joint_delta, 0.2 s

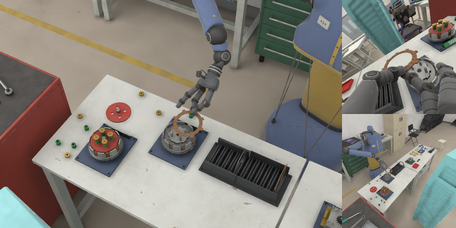R joints 111 52 -117 122 -29 -43 -108, 883 -183 207, 87 21 -45, -6 -86 -51, 32, tips 0 4 170, 15 103 172, -15 14 177. Torso joints 587. Base. Camera 1785 641 1749, -42 -45 -79, -71 71 -3

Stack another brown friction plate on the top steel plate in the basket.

R482539476484587525405486t500507497i500500500m500483492 T499 B500500500
